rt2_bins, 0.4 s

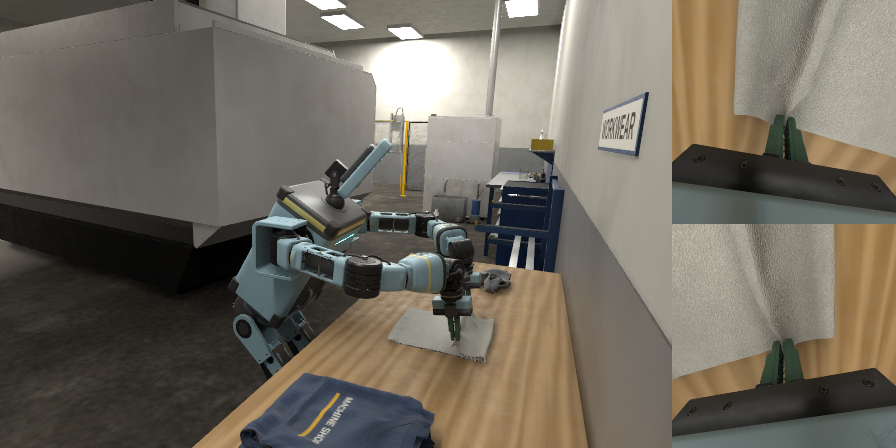R 599 -129 856, 17 0 -99, 99 0 17, 4. L 601 115 861, 18 1 -98, -98 0 -18, 4. Base. Camera 744 -1387 1449, -39 90 -20, 91 40 2

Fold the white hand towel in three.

0 129 128 127 128 181 128 255 128 128 127 128 182 128 255 128 128 128
